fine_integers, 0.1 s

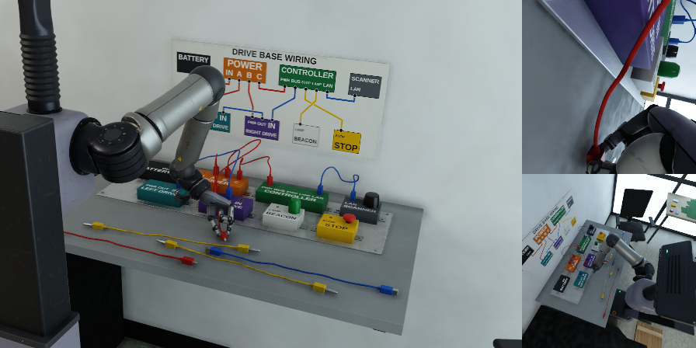R 372 -272 17, -58 -39 -72, 60 -79 -6, 3, tips 12 28 104, 13 49 105, 5 37 54, -8 35 48. Base. Camera -854 -758 735, 88 28 -38, 33 -94 5
37217,-27152,1739,25956,9132,-10840,274,1233,2776,10430,1323,4901,10531,535,3720,5372,-829,3492,4779,0,0,0

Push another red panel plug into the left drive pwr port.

37610,-26322,3225,26180,9219,-10450,0,1542,5235,9327,1819,2489,9328,531,3713,5328,-826,3514,4733,-1,-16,-1
